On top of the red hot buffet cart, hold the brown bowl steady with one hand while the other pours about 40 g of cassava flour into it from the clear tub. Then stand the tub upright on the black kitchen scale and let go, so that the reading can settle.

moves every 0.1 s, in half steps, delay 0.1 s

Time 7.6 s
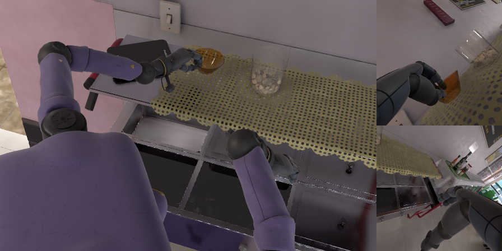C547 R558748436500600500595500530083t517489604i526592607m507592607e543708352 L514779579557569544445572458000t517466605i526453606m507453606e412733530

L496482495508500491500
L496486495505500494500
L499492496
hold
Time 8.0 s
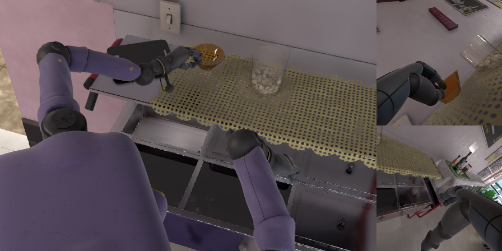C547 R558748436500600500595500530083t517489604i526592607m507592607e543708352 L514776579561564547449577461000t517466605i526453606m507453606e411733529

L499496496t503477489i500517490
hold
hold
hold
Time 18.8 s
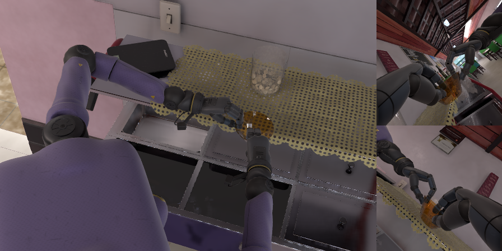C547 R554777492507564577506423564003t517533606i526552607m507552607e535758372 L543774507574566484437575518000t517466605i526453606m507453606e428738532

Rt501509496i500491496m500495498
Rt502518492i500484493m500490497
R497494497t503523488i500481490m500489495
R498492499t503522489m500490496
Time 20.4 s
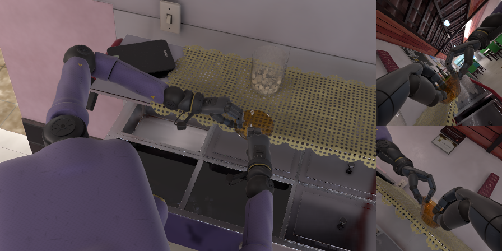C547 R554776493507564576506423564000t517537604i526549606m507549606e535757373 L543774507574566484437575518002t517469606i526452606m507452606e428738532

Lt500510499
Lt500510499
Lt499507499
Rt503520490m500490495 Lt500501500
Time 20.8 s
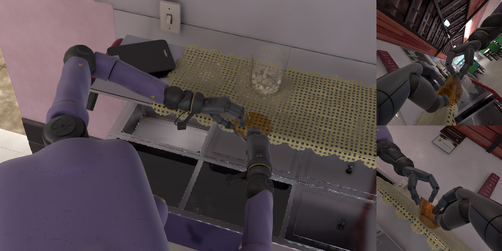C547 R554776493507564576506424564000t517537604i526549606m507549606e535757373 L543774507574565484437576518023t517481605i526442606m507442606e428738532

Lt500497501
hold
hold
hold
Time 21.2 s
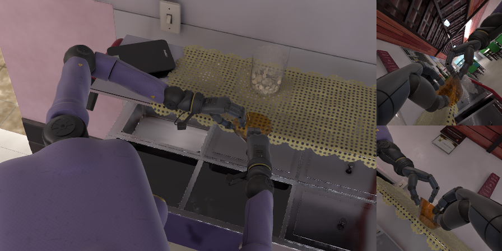C547 R554776493507564576506424564000t517537604i526549606m507549606e535757373 L543774507574565484437576518023t517479606i526441606m507441606e428738532

L497494497500496500500t500503500i500496500m500496500
L493490498499492502500t500504500
L487486498497488505500i500496500m500496500
L484480496497484505500
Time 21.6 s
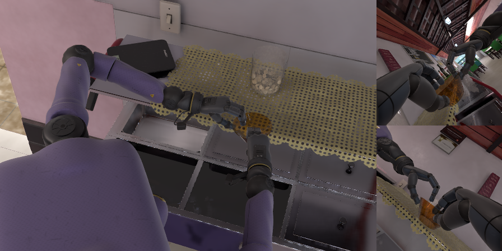C547 R554776493507564576506424564000t517537604i526549606m507549606e535757373 L543773507574566486435575515028t517481606i526438606m507438606e427738532

L482480501497484505500
L481478514500484506500
L481476527500482508500
L482474530498482509500t500505500i500495500m500495500
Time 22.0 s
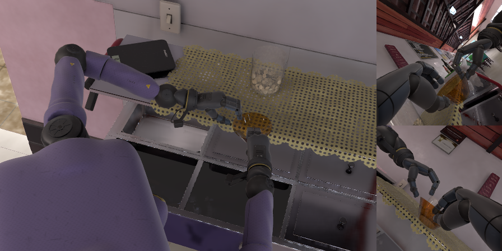C547 R554776492507564576506424564000t517537604i526549606m507549606e535757373 L539769510572569494431572506030t517483606i526437606m507437606e422737532

L487482533488484501500t500517500i500483500m500483500
L496490535477482494500t500526499i500472500m500474500
L501496537472482491500t500524498m500478500
L503494537472482490500m500485500
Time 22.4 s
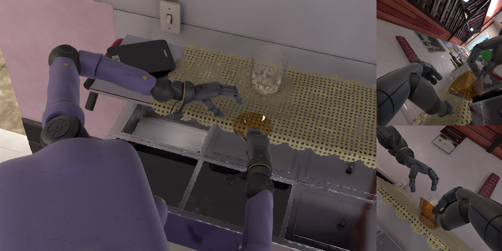C547 R554776493507564576506424564000t517537604i526549606m507549606e535757373 L537767518572569495431572488068t517501606i526418607m507418607e418737531

L503494539470480490500
L504494543470480490500
L506496548472482490500m500499500
Rm500489494 L507498552470482490500
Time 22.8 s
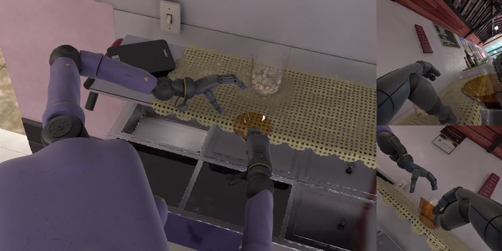C547 R554776493507564576506424564000t517537604i526549606m507549606e535757373 L539766526577563492438571466083t517511604i526409607m507409607e419737531

L508496554470482490500
L508496554470480490500
L508496554470480490500
L508498554470482490500
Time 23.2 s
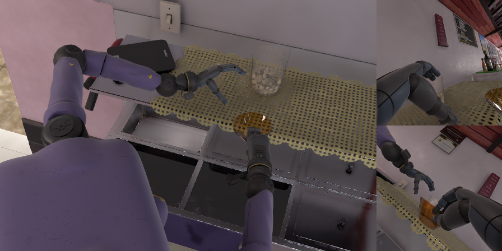C547 R554776493507564576506424564000t517537604i526549606m507549606e535757373 L541766539583555489450565443083t517511604i526408607m507408607e421737532

L509498552470482490500
L508498548470480490500
L507498544472480490500
L507498539472480490500
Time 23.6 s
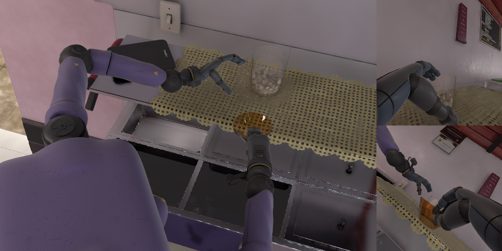C547 R554776493507564576506424564000t517537604i526549606m507549606e535757373 L543766551588547490463552423083t517511604i526408607m507408607e425738532

L506500536470482490500
L507500531472482490500
L508502529476482488500
Rt504519491m500488494 L511502530480484487500
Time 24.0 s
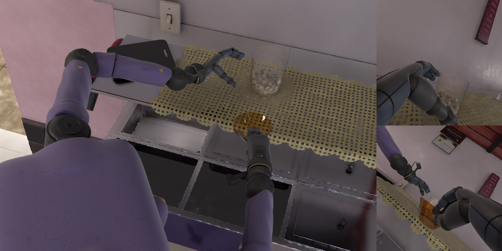C547 R554776493507564576506424564000t517537604i526549606m507549606e535757373 L546767560593537493480534408083t517511604i526408607m507408607e428741532

L514506527480484487500
L518510524478482483500
L519514515479480479500
L517520508479480479500
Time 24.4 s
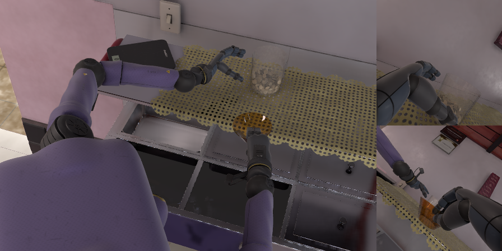C547 R554776493507564576506424564000t517536604i526549606m507549606e535757373 L550769567597526500495520402083t517511604i526408607m507408607e433750531

L515518502480480481500
L512514499480482483500
L510510497485486486500
L507506496491490490500
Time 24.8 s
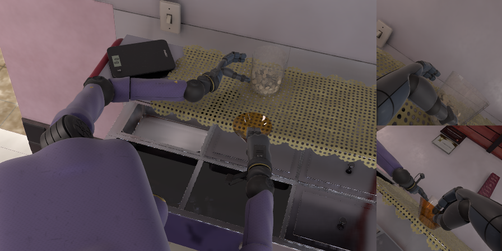C547 R554776493507564576506424564000t517536604i526549606m507549606e535757373 L553773568598515510509506401083t517511604i526408607m507408607e439763527

L503502497494494493500
hold
hold
L498496494
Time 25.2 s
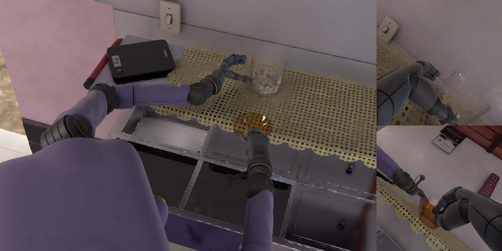C547 R554776493507564576506424564000t517536604i526549606m507549606e535757373 L554774568599510514514500401083t517511604i526408607m507408607e442768525

hold
hold
hold
Lt500503499i500497499m500497499
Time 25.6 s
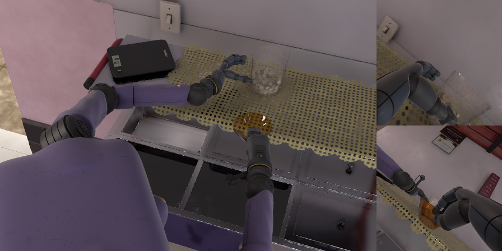C547 R554776493507564576506424564000t517536604i526549606m507549606e535757373 L554774568599510514514500401083t517511604i526408607m507408607e442768525

Lt500510495i500490494m500490494
Lt500516490i500483489m500485490
Lt500516488i500482487m500485489
Lt499511490i500487490m500488490
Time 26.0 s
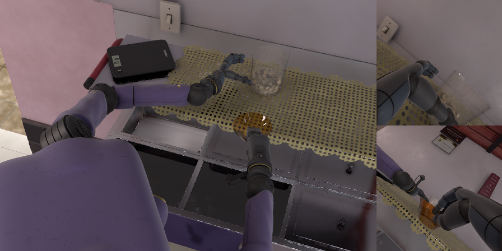C547 R554776493507564576506424564000t517536604i526549606m507549606e535757373 L555774568599510514514500401083t517522598i526397600m507397600e442768525

Lm500493494
Lt500503497
hold
Re493494506 L499496496e507504489
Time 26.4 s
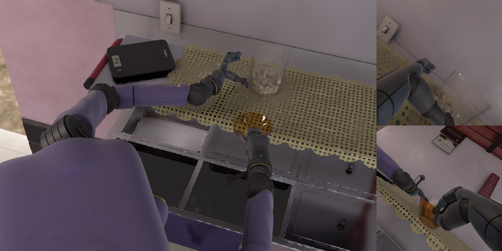C547 R554776493507564576506424564000t517536604i526549606m507549606e535757373 L555774568599510514514500401083t516530591i526387592m507388592e442768525

L505500496e514512483
Rm500488493 L514508498e524518482
L527520498e539532476
L538518501e552534470
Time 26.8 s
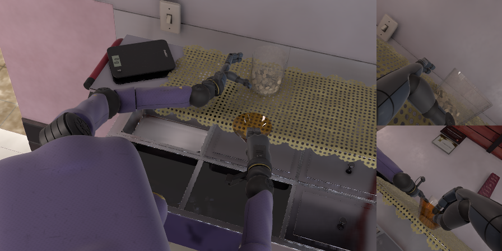C547 R554776492507565576506424564000t517536604i526549606m507549606e535756373 L556776568599510514514500401083t517531590i526387592m507387592e444770523

L544518500e561530465
L546512499e565522464
L537504499e555514469
R496496495 L529500498t500498502i500504503m500504503e545508476
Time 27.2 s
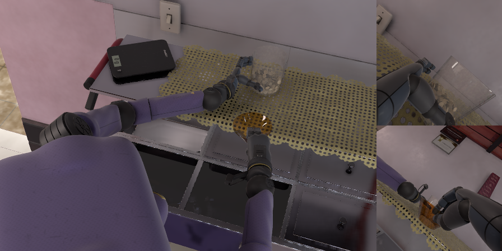C547 R554776493507565576506424564000t517536604i526549606m507549606e535756373 L567780569599510514514500401083t517531590i526387592m507387592e455776516

L520498498t500498501i500502501m500501500e536504481
L516496497t500495504i500505502m500502501e531500485
L510496497t500498501i500501500e522500489
Lt500496503i500504503m500502502e513500494
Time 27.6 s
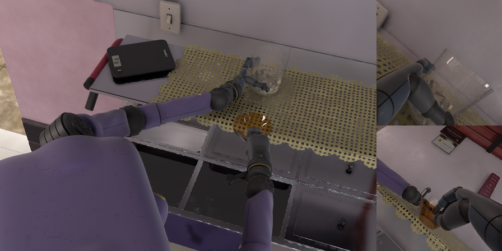C547 R554776493507564576506424564000t517536604i526549606m507549606e535756373 L572780569599510514514500401083t517528592i526390594m507390594e462778512

Lm500501501
Lt500498501i500503502m500501501
Lt500499501i500503502m500501501
L497496497t500499501e507502494
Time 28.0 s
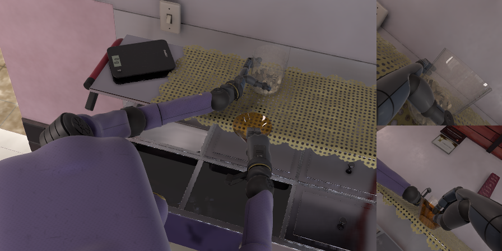C547 R554776492507564576506424564000t517536604i526549606m507549606e535756373 L572780569599510514514500401083t517526594i526392595m507392595e463778512

Le507502494
Rt504518491i500484491m500487492 Lt500499501i500502501
Lt500498501i500503501m500501500
L497496497m500501501
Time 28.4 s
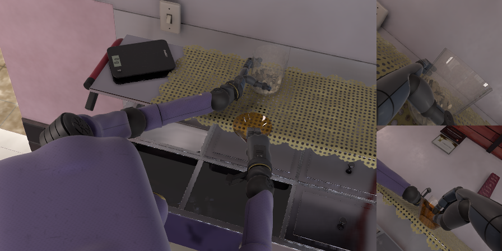C547 R554776492507564576506424564000t517536604i526549606m507549606e535756373 L572780569599510514514500401083t517525595i526393596m507393596e463778511

Li500503502
Lt500499501e508504491
L498496499i500502501
L498496499e508504491
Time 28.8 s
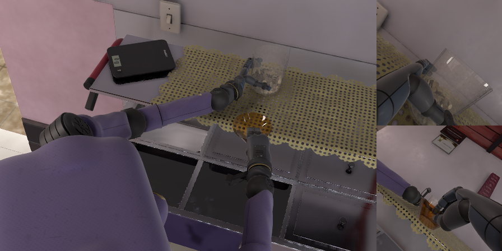C547 R554776493507564576506424564000t517536604i526549606m507549606e535756373 L572780570599510514514500401083t517524596i526395597m507395597e464779511

Lt500498501i500502501m500501500e507504494
hold
hold
hold
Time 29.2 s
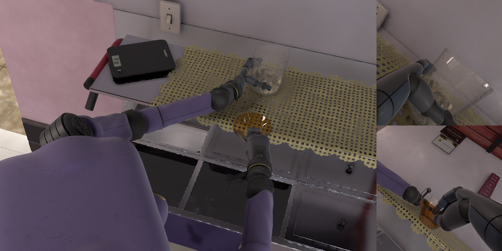C547 R554776493507564576506424564000t517536604i526549606m507549606e535756373 L572780570599510514514500401083t517523596i526395597m507395597e464780510

L497496497
Le508502491
L495496497
Le508504491
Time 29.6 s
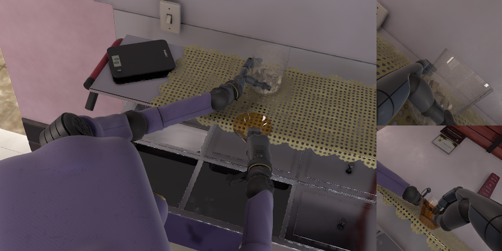C547 R554776492507564576506424564000t517536604i526549606m507549606e535756373 L572780570599510514514501401083t517523596i526395597m507395597e464780509

Le510504491
L497496497498500501500
Le508502493
L498494499
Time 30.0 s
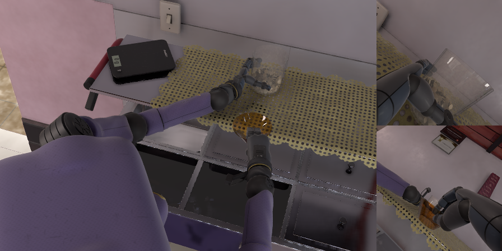C547 R554776492507564576506424564000t517536604i526549606m507549606e535756373 L571780570598510514514500401083t517523596i526395598m507395598e464781508

Li500502501
hold
hold
hold
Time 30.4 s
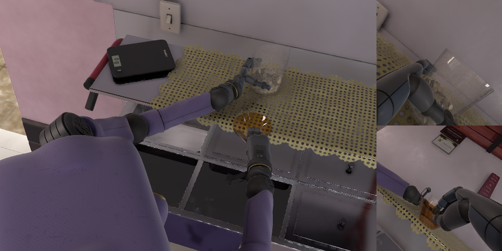C547 R554776493507564576506424564000t517536604i526549606m507549606e535756373 L571780570598510514514500401083t517523596i526396598m507396598e465781507

L495494497
L493496498
L493496498
L493496498
